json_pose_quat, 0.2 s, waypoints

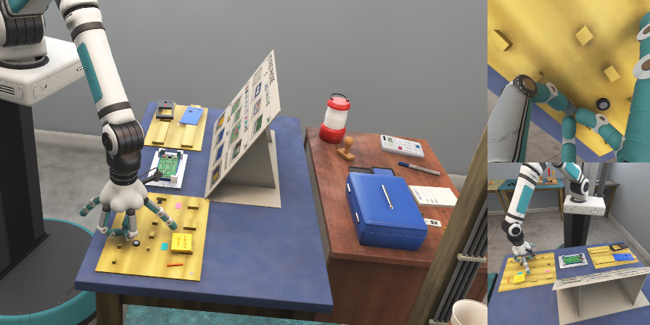R 551 -300 9, 0 0 -100, 22 -98 0, 17, tips 0 -16 132, 109 -35 132, 10 14 132, -10 14 132, -108 -35 133. Base. Camera 1024 -1135 786, -21 84 -51, 94 31 12
{"arm": {"position": [0.551, -0.300, 0.009], "rotation": [0.002, -0.994, -0.111, 0.002], "gripper": 0.017, "thumb": [0.000, -0.016, 0.132], "index": [0.109, -0.035, 0.132], "middle": [0.010, 0.014, 0.132], "ring": [-0.010, 0.014, 0.132], "little": [-0.108, -0.035, 0.133]}, "base": [0.000, 0.000, 0.000]}

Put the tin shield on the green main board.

{"arm": {"position": [0.550, -0.300, 0.010], "rotation": [0.001, -0.994, -0.114, 0.000], "gripper": 0.014, "thumb": [0.000, -0.015, 0.131], "index": [0.104, -0.034, 0.136], "middle": [0.009, 0.013, 0.131], "ring": [-0.009, 0.013, 0.131], "little": [-0.105, -0.034, 0.136]}}
